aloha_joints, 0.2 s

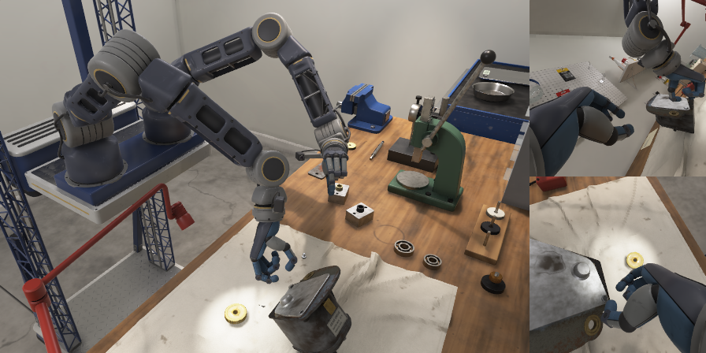R joints 16 51 32 91 110 -49 26, 820 -166 95, 75 0 -66, -53 -60 -60, 11, tips 14 23 90, 14 56 92, 6 37 63, -8 34 56. L joints 36 61 38 92 -93 -57 28, 810 45 181, 42 -70 -57, -28 50 -82, 6, tips 13 -26 104, 13 -53 105, 5 -36 62, -8 -34 55. Torso joints 625. Camera 1123 -674 704, -48 70 -54, 83 56 -1
[0.629, 1.064, 0.657, 1.614, -1.630, -0.993, 0.494, 0.08, 0.013, -0.026, 0.104, 0.013, -0.053, 0.105, 0.005, -0.036, 0.062, -0.008, -0.034, 0.055, 0.281, 0.883, 0.553, 1.594, 1.918, -0.864, 0.462, 0.14, 0.014, 0.023, 0.090, 0.014, 0.056, 0.092, 0.006, 0.037, 0.063, -0.008, 0.034, 0.056, 0.625]

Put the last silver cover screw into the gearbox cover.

[0.615, 1.034, 0.646, 1.683, -1.573, -0.904, 0.298, 0.08, 0.013, -0.026, 0.104, 0.013, -0.053, 0.105, 0.005, -0.036, 0.062, -0.008, -0.034, 0.055, 0.205, 0.818, 0.480, 1.680, 1.766, -0.842, 0.627, 0.19, 0.014, 0.019, 0.090, 0.014, 0.059, 0.092, 0.006, 0.037, 0.063, -0.008, 0.034, 0.055, 0.625]
